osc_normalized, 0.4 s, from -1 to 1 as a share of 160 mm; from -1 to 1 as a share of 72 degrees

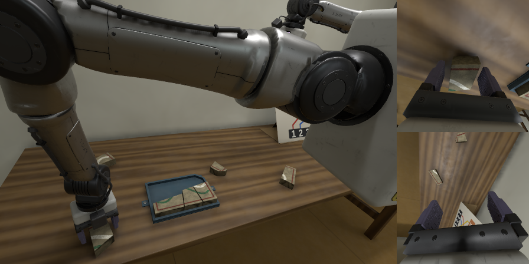R 445 23 467, 2 15 -99, 79 60 11, 94. L 153 621 31, 0 0 -100, 43 -90 0, 69. Base. Camera -229 476 536, 85 -23 -47, -20 -97 10

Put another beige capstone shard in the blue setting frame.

[0.000, 0.000, 0.000, 0.000, 0.000, 0.000, -1.00, 0.000, 0.000, 0.000, -0.002, 0.005, 0.000, 0.38, 0.000, 0.000, 0.000]
